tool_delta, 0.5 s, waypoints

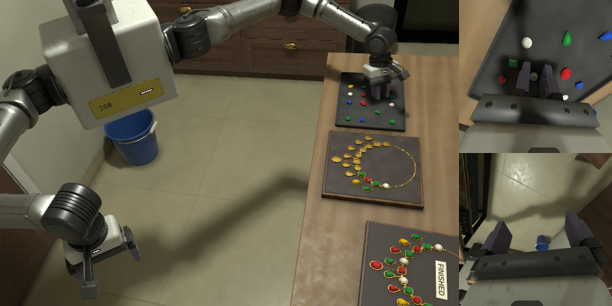R -323 689 367, 0 100 0, -92 0 -40, 94. L 380 913 1032, 6 97 -25, -97 0 -25, 20. Camera 1742, -9 74 67, 99 13 0

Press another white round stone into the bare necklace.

R500500500 L499500505500500500480
